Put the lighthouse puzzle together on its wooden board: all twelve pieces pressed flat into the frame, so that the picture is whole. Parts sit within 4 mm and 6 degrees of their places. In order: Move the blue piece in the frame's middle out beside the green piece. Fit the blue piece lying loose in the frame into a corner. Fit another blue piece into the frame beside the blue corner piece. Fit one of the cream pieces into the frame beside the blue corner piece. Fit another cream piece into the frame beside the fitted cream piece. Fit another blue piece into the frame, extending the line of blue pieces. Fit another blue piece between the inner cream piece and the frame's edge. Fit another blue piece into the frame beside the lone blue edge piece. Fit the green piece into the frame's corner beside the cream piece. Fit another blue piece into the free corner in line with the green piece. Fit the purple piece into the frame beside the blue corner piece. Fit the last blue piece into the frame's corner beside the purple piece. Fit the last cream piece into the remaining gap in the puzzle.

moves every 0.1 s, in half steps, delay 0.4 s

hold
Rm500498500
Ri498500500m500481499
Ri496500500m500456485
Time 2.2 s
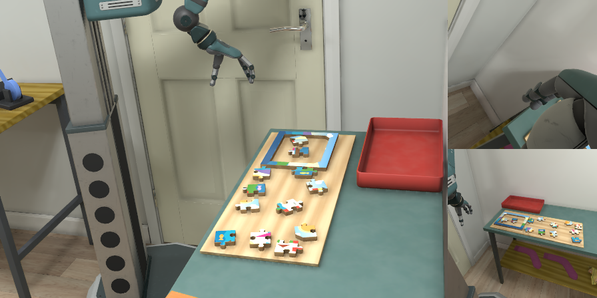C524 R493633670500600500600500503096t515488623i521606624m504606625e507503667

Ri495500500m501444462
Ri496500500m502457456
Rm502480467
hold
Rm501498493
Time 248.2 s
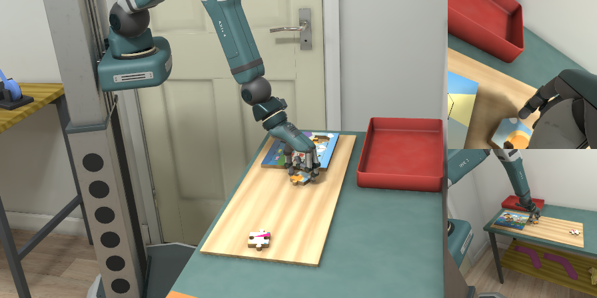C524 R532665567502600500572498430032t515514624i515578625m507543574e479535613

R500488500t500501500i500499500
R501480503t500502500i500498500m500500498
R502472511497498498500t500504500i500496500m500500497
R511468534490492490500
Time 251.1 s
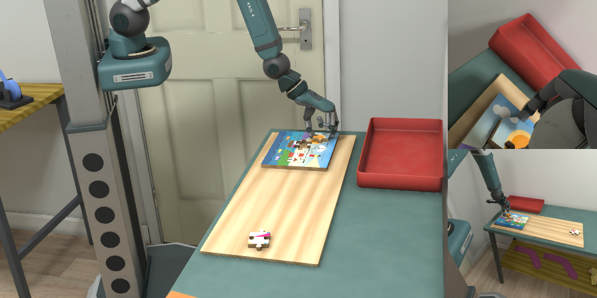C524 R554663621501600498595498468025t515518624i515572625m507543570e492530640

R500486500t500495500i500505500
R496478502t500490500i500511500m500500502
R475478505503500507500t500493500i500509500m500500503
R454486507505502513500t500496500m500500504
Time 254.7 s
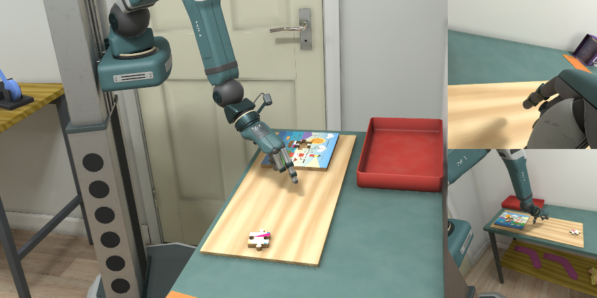C524 R520658554532595499532488406060t515496624i515598626m507543574e469531607

R453512381507532486500
R456512390506528487500
R465510416506522492500
R476506443503514495500
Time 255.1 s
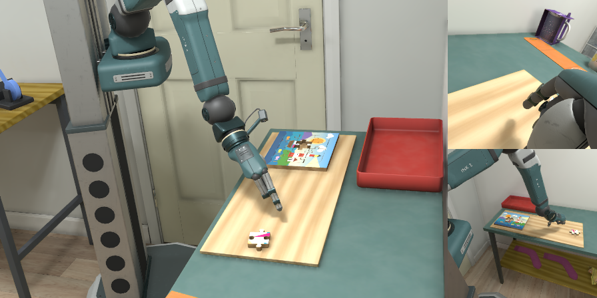C524 R511659529541591495506492400060t515496624i515598626m507543574e463538598

R486502471
R492500490498502499500
hold
hold
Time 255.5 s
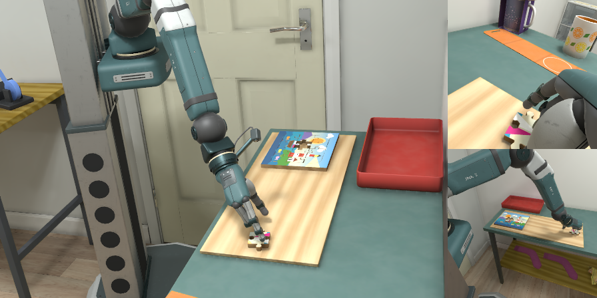C524 R503661508548587491486498401060t515496624i515598626m507543574e457548590

R500508500t500505500i500495500
R500516500501502498500
R500522500t500505500
R500518500t500504500i500496500
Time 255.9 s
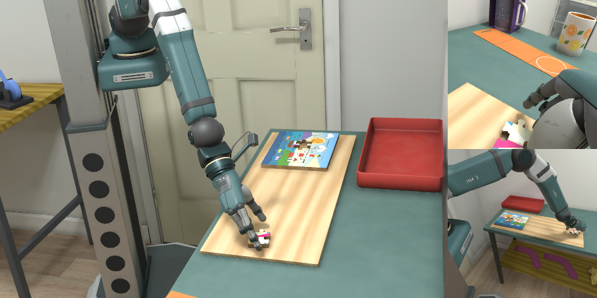C524 R501662504548587490483499402060t515496624i515598626m507543574e456550589

R500512500t500505500i500496500
Ri500496500
Rt500504500i500496500
R500500500499498502500t500505500i500496500
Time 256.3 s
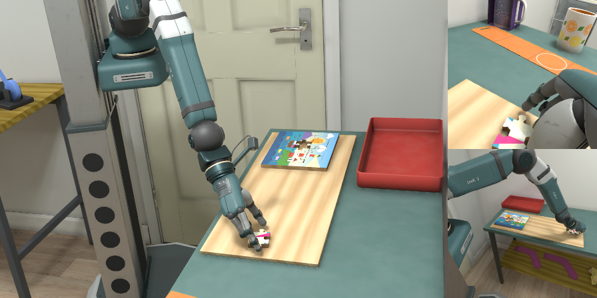C524 R501664504549587490482499402053t516501624i515593626m507543574e456552589

R500498500499490512500i500496500
R503498499500478524500t499505500i500496500
R507496497501458542500t499501500i500499500
R509498497497442554500t499502500i500497500m500500499
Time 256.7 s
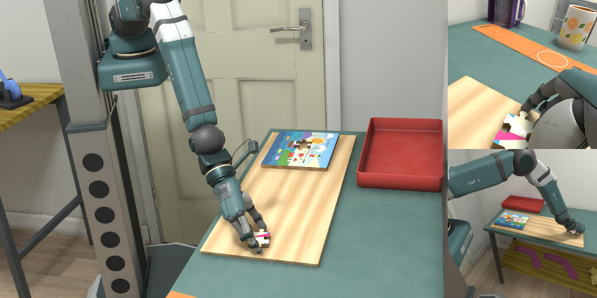C524 R501666504549587490482499402047t516504624i515589626m507543574e456553588

R510498500491430559500t498503500i500496500m500500497
R509498504486426556500
R508500506478424553500m500500497
R509500508471424550500t500503500
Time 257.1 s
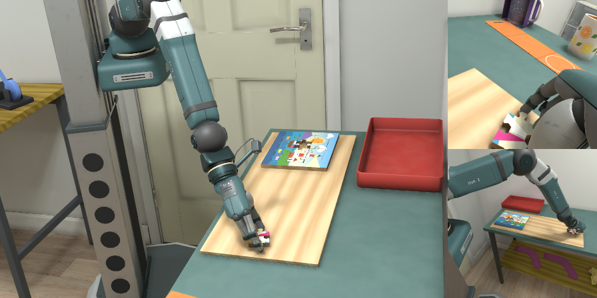C524 R501666504540592495493498400043t517507624i515586625m507543574e457553589

R508502510461426546500
R505504511457432541500
R500504510463448533500
R500504507473466523500
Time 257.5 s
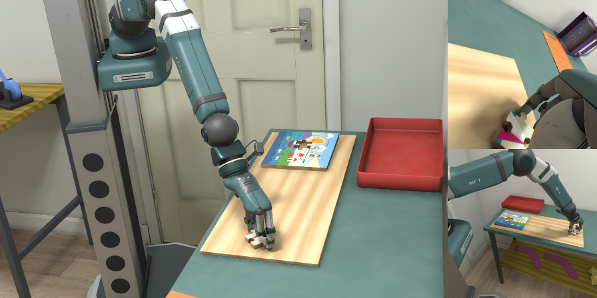C524 R502666504497600495548498412043t515507624i515586625m507543571e459554589

R502502504485482512500
hold
hold
hold
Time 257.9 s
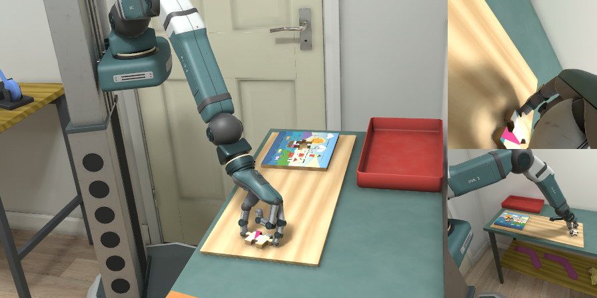C524 R502666505477590463583498444043t516507624i515586625m507543570e461552591

Rt500502500i500498500
R500498500t500501500i500500501
R500494500t500498500i500502500
R500490500t500495500i500504500
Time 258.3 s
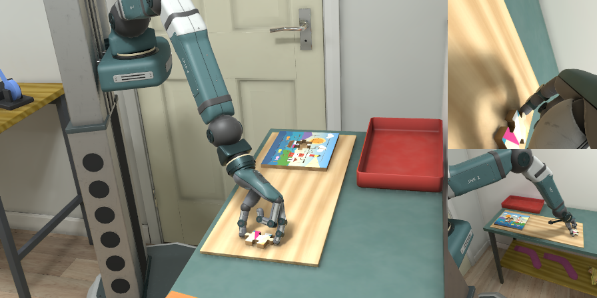C524 R502666505476586455587499451043t516507624i515586625m507543570e462552591

R500486500501502498500
R498482499505506496500t500497500i500503500m500500501
R498480496515518488500i500502500m500500503
R496484495525532481500
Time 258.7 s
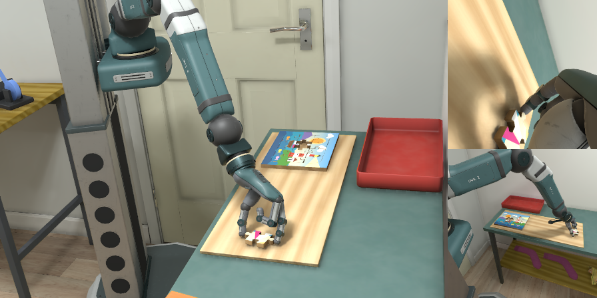C524 R502665505476586455587499451045t516506624i515587626m507543570e462552591

R496490492532546471500t499500500m500500503
R493496493535556466500
R490498493534562460500
R489498495528566459500
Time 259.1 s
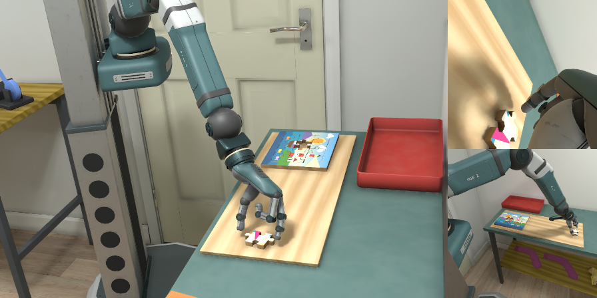C524 R502662505477590464582498444050t516502624i515591626m507543572e461549592

R491498496523566455500
R489500498517566454500
R487502501512564450500
R486504503506562448500
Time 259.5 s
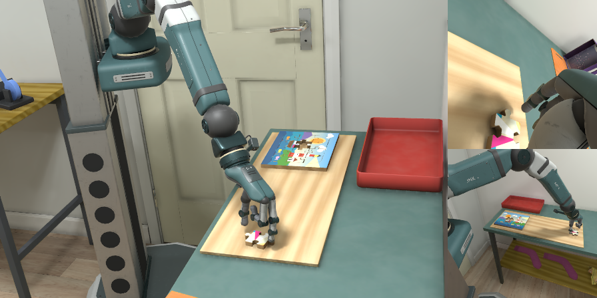C524 R501661505493599493553497415050t515502624i515591626m507543574e459550590

R488502504500556447500
R489504505496550449500
R492504504496536459500
R493504503496522473500
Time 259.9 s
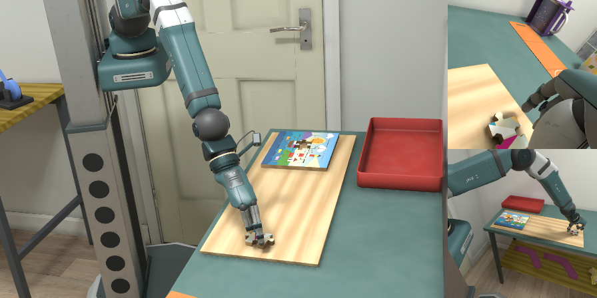C524 R500661505526597500508498400050t515502624i515591626m507543574e457549590

R497502501497510486500
R497500501499504494500
R500500500
hold
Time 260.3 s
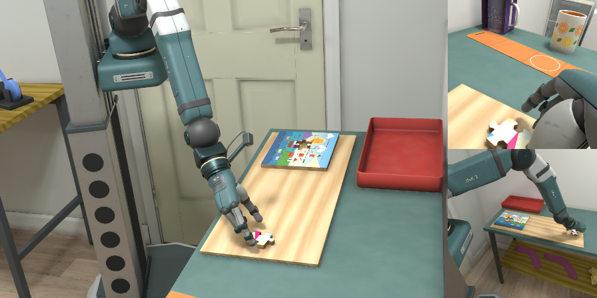C524 R499661505553583486477498403050t515502624i515591626m507543574e455549589

R500502500500500500500t500505500i500496500
R499508502499504494500
R499516502496508488500t500505500
R499516502t500505500i500496500
Rt500504500i500496500
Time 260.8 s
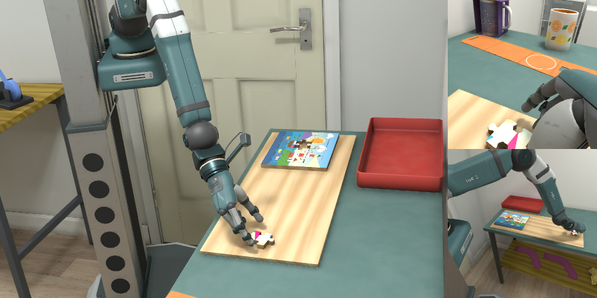C524 R499662505556581484474499404050t515502624i515591626m507543574e455549589

Rt500504500i500496500
R499500502t500504500i500496500
R499508502t500504500i500496500
R500514500i500495500
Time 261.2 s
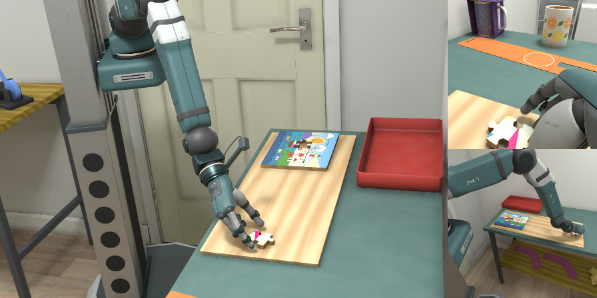C524 R499664505560578480470499405043t515508624i515587626m507543574e455552588

R500512500t500503500i500495500
Rt500503500i500495500
Rt500504500i500495500
Rt500504500i500494500
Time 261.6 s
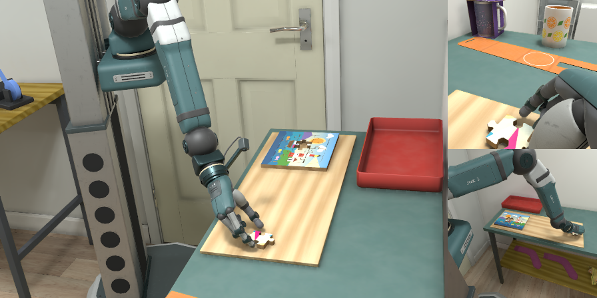C524 R499664505560578480470499405035t515512624i515582626m507543574e455552588

R501500498502494508500t500504500i500494500
R502498497504486522500t499504500i500494500
R504496493506470538500t499501500i500497500
R506496492507458551500t499503499i501496499m500500499
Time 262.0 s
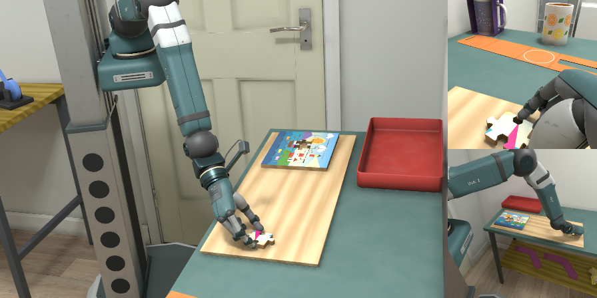C524 R499666506560578480470499405030t515515624i515576626m507543574e456553588

R507496493503446556500t499505499i501495499m500500498
R509498494498440557500t498505499m500500497
R509498497493436553500
R508498498488434550500
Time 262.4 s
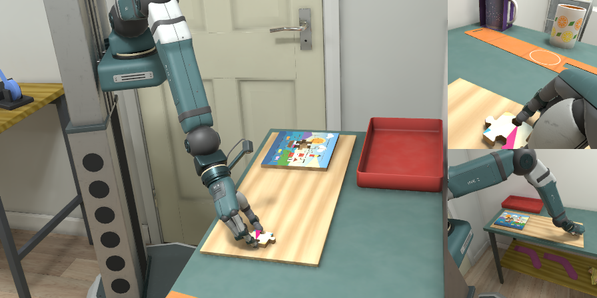C524 R499666505550586488481498402027t516516625i515572626m507543574e456552588

R510500500483434546500m500500498
R509500501479438541500
R506500502480450533500
R503500502485466522500
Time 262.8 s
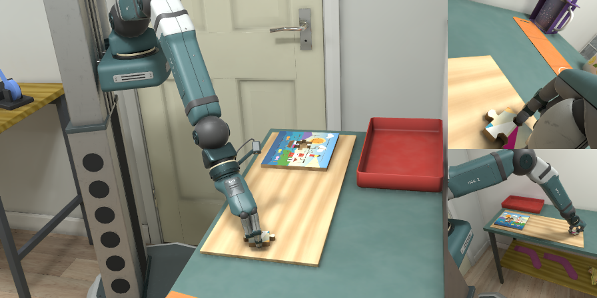C524 R499666504515599501522497403026t516517624i515571626m507543571e457553589

R502500501493484510500
hold
hold
Rt501503500i500497499
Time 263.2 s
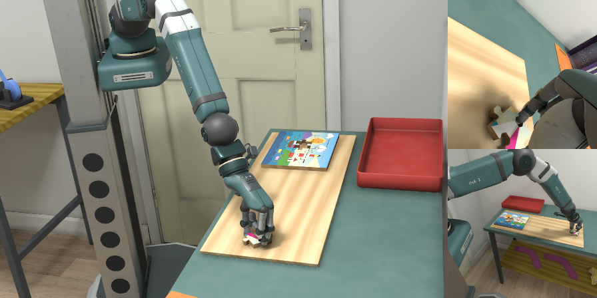C524 R500666504487598488561498421026t515517624i515571626m507543569e459554589

R500498500t500501500i500499500
R500494500t500499500i500501500
R500490500t500497500i500503500
R500486500501502498500t500495500i500505500
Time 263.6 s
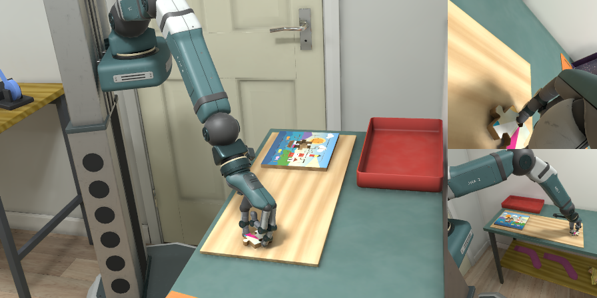C524 R500666504484597484566499425025t515517624i515571626m507543569e459553589

R500482500502506497500t500490500i500513500m500500502
R502482501507516490500t500494500i500510500m500500504
R502486504511526483500t500498500
R501494503512526482500m500500503
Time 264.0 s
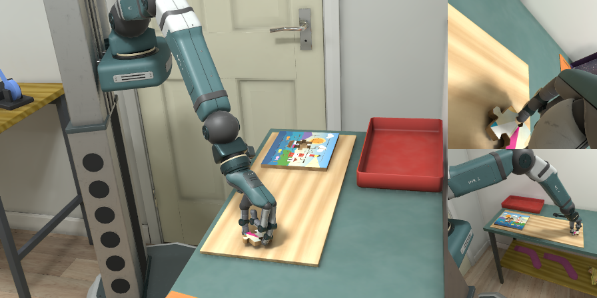C524 R500664504484597484566499425028t515515624i515573626m507543569e459553590

R502498501510522485500
R502500501506512492500
hold
hold
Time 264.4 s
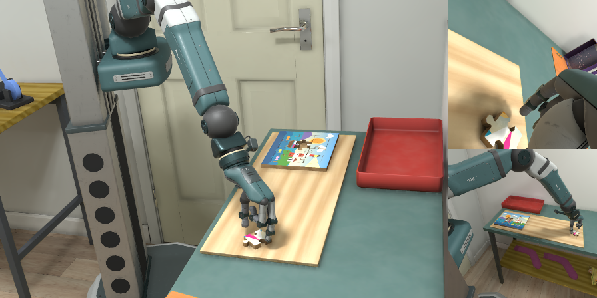C524 R500661504491599491556498417040t515509624i515584626m507543573e459550590

hold
R498508499t500505500i500496500
R498518499
R497522501t500505500i500495500
R500520500t500504500i500495500
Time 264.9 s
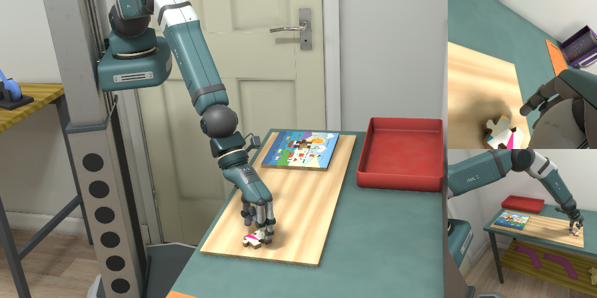C524 R501661505495600495550498413039t515510624i515584626m507543574e458550590

R500512500t500503500i500495500
Rt500503500i500495500
Rt500504500i500495500
Rt500504500i500494500
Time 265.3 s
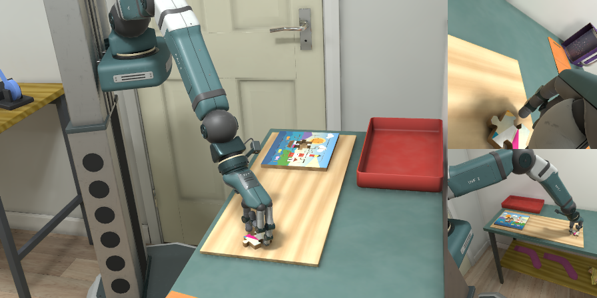C524 R500665505495600495550498413032t515514624i515580626m507543574e459552590

Rt500504500i500494500
Rt500499500i500498500
R500496500t500503500i500497499m500500499
R500490500m500500498
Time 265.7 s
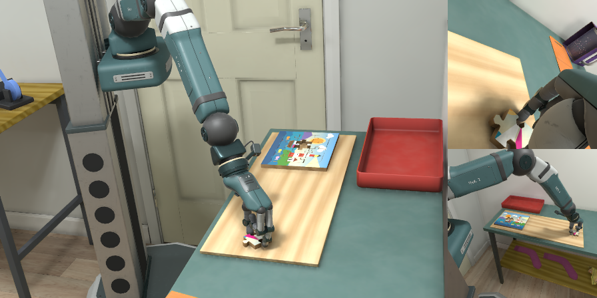C524 R501666505495600495550498413026t515518624i515574626m507543574e459553589

R502480504t500506499i500496499m500500497
R504474512498498499500
R511474537492494497500m500500498
R519476564486492493500t500503500
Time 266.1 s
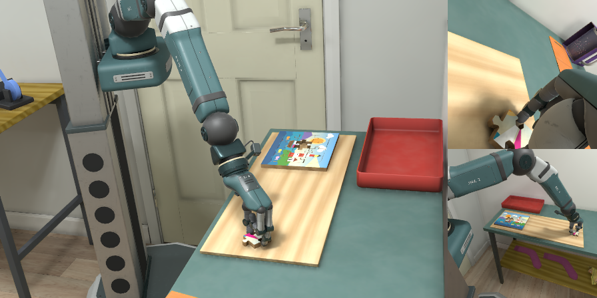C524 R501665505495600495550498413024t515518624i515572625m507543573e459553589

R529478592482488490500m500501499
R533482607479486488500
R538486615479484488500
R538490618481484489500
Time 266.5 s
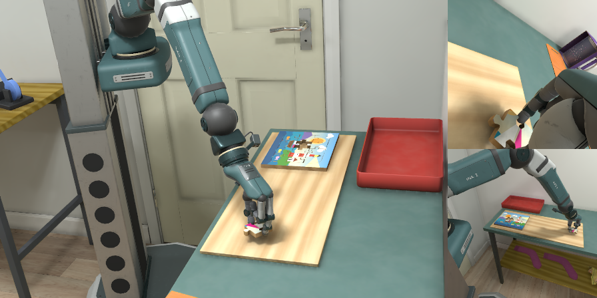C524 R502660509496600491552494415023t515519624i515572625m507543570e459548591

R541490617487482491500
R541494617488482492500
R542496616492480494500
R542498616495480497500
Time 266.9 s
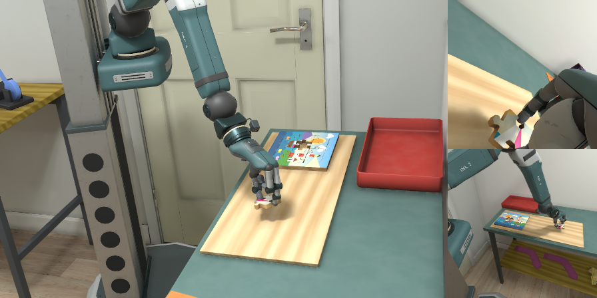C524 R509657530506597476559477422024t515519625i515572625m507544570e463536599

R543500614500478500500
R543502614503478502500
R543504614508478506500
R543506614510476510500
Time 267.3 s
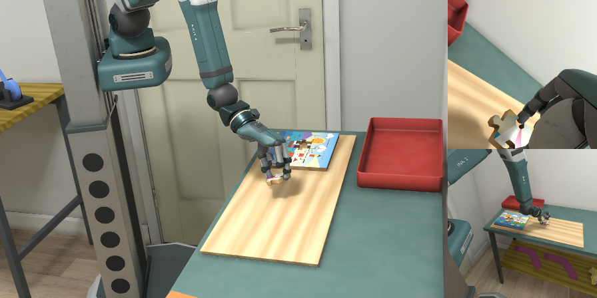C524 R516655551514594470566469432024t515519625i515572625m507544570e469531607

R545510612511476512500
R546512614513474516500
R546514614514474519500
R546514611514474522500
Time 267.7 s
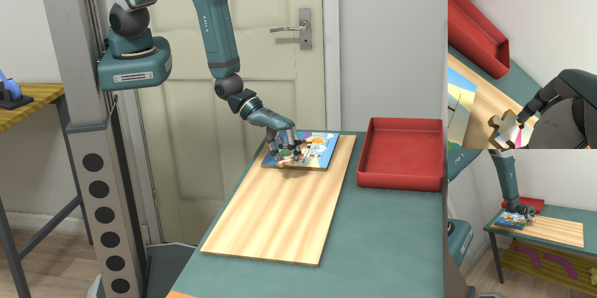C524 R525656577516595475578472443024t515519625i515571625m507544570e476528616

R540516597513478521500
R534516579510482517500
R521516551507488512500
R513510528
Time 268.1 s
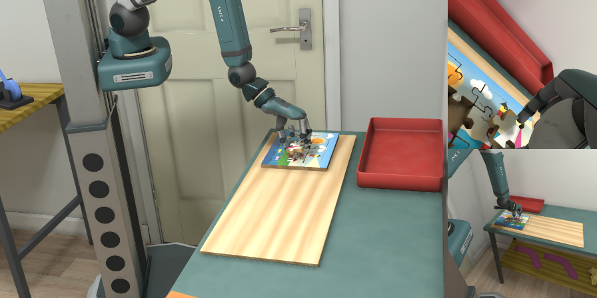C524 R534658600508599486589486457024t515519625i515571625m507544570e482525627

R505506513502498501500
hold
hold
hold
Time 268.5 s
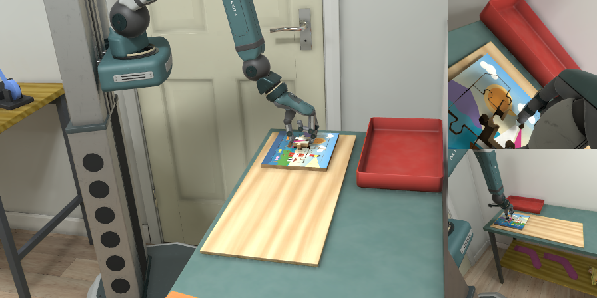C524 R539662613499600492594498467024t515519625i515572625m507544570e486525635

R500502500
R500504500
R500506500
R501506498
hold
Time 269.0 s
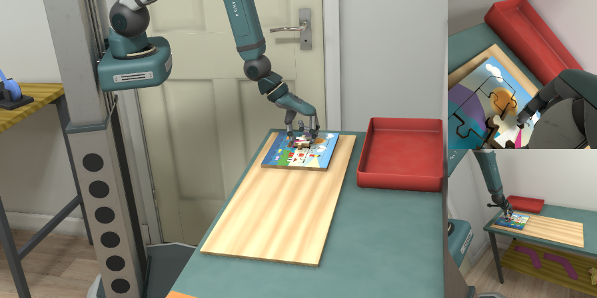C524 R539662614499600492595498467024t515519625i515572625m507544570e487526635

hold
Rt500502500i501498500
R500502500t499500500i500501500
R500500500t500498500i500502500
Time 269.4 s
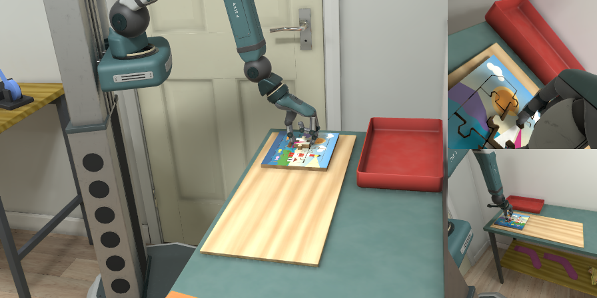C524 R539663614499600492595499467024t515519625i515571625m507544570e488527635

R500498500t500495500i500504500
R500492500t500491500i500510500m500500501
R500486500t500493500i500509500m500500503
R498484499t500497500i500506500
R498484499m499500503
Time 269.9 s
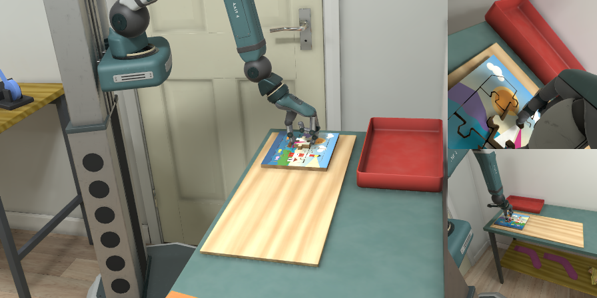C524 R539663614499600493595499467025t515518625i515573625m507544570e488527635

R500490500
hold
Rm500500501
hold
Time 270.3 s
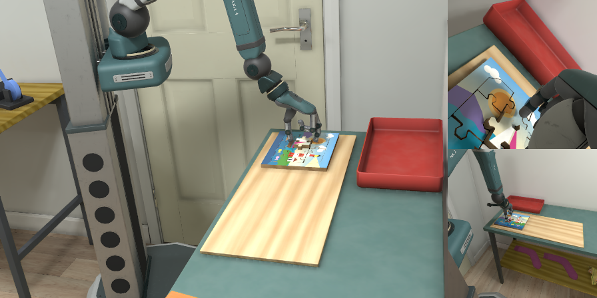C524 R539661614499600492595498467037t515511625i515582625m507544572e487525636

R497498501
R481494506503500507500
R468490512507502512500
R465494512507502512500
R472502510505500511500
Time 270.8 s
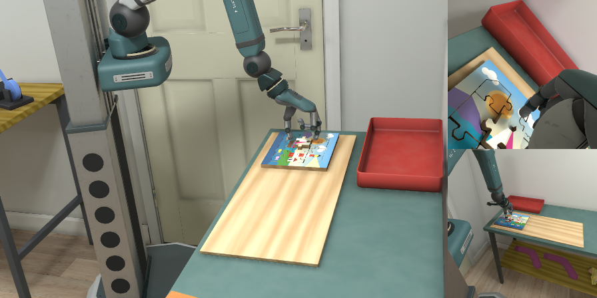C524 R539660614499600492595498467037t515511625i515582625m506544574e486524636

R485514504503500507500
R494522501
R500524500
R500520500
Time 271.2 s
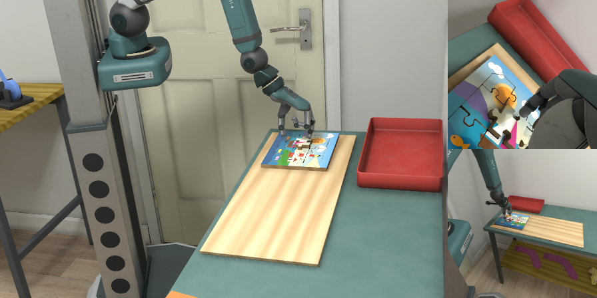C524 R534658616493600496594505467037t515511625i515582625m506544574e484521637

hold
hold
R500494500
R500484500
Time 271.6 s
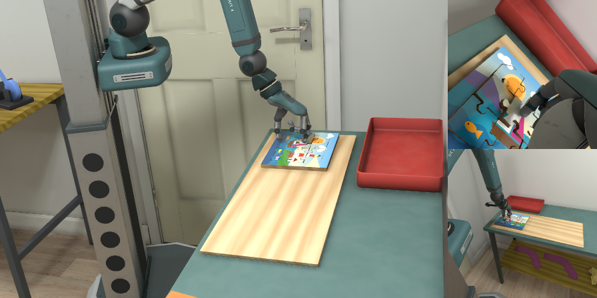C524 R532662617490599497594508467037t515511625i515582625m506544574e485523636

R500484500
hold
R500498500
hold
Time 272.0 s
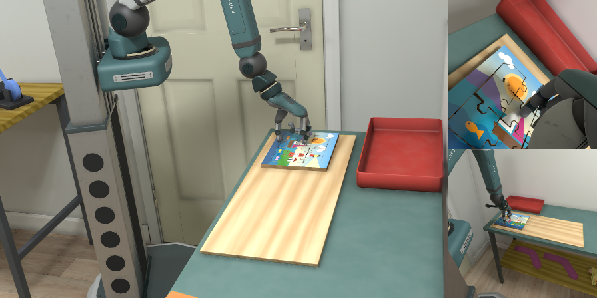C524 R532662617491600497594508467036t515511625i515581625m506544574e485523636

Rt500505500i500494500
R503500499504508498500t500511500i500488500
R507500500509518494500t500511500i500488500
R512500501516532487500t500510500i500495500
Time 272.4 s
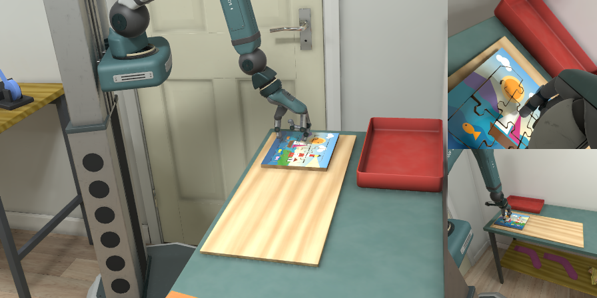C524 R532660617490599497594508467037t515511625i515582625m506544574e484522636

R516500501522544479500t500504500i500496500
R518500502526552472500t500503500
R518502502530554467500t501504499i501493499m500500499
R515506503529552464500t500501500i500499500m500499500
